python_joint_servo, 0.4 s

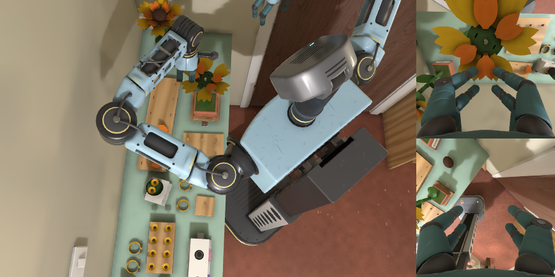R joints 127 64 -107 118 -69 97 -36, 397 -246 353, 1 0 -100, -1 -100 0, 74, tips 19 -45 131, 19 45 131, -19 45 131, -19 -45 131. L joints 107 33 -97 110 102 -90 34, 418 81 291, 4 5 -100, -75 66 0, 23, tips 19 20 131, 19 -20 131, -19 -19 131, -19 19 131. Torso joints 758. Base. Camera -39 364 1284, 23 -19 -95, -63 -78 0
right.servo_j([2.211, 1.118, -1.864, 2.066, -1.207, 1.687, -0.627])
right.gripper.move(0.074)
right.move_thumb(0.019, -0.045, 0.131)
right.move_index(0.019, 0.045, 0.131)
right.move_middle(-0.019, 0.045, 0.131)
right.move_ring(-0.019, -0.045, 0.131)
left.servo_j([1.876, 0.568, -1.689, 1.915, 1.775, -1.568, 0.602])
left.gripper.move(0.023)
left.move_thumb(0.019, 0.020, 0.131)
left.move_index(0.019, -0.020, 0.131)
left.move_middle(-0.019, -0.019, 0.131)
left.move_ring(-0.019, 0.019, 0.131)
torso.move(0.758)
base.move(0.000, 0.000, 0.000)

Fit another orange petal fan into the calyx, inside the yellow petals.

right.gripper.move(0.075)
right.move_thumb(0.019, -0.046, 0.131)
right.move_index(0.019, 0.046, 0.131)
right.move_middle(-0.019, 0.046, 0.131)
right.move_ring(-0.019, -0.046, 0.131)
left.servo_j([1.864, 0.562, -1.702, 1.915, 1.762, -1.562, 0.609])
left.gripper.move(0.009)
left.move_thumb(0.019, 0.019, 0.131)
left.move_index(0.019, -0.017, 0.130)
